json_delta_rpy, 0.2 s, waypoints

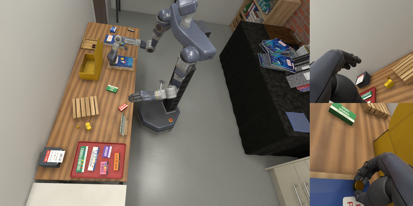R 469 -318 53, -1 0 -100, 74 67 0, 13, tips 11 32 124, 24 60 125, 7 61 124, -9 40 59, -21 40 53. L 439 298 330, 56 -14 -82, -79 20 -57, 96, tips 15 12 123, 21 -106 124, 4 -106 125, -13 -107 122, -28 -104 102. Base. Camera 673 878 1322, -29 -45 -85, -93 34 14

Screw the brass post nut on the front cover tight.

{"right": {"position": {"x": 0.2, "y": 3.0, "z": -3.5}, "rotation": {"roll": -0.1, "pitch": 0.1, "yaw": -46.9}, "grip": 0.01, "thumb": {"thumb_x": 9.0, "thumb_y": 13.6, "thumb_z": -3.9}, "index": {"index_x": -2.1, "index_y": -5.2, "index_z": -2.1}, "middle": {"middle_x": -0.3, "middle_y": -4.8, "middle_z": -2.0}, "ring": {"ring_x": 0.0, "ring_y": 0.8, "ring_z": -1.4}, "little": {"little_x": -0.1, "little_y": 1.4, "little_z": -2.6}}, "left": {"position": {"x": 0.6, "y": 0.6, "z": -0.3}, "rotation": {"roll": -0.3, "pitch": -0.2, "yaw": -0.7}}, "base": {"forward": -0.3, "left": -0.2, "turn_left": 0.0}}
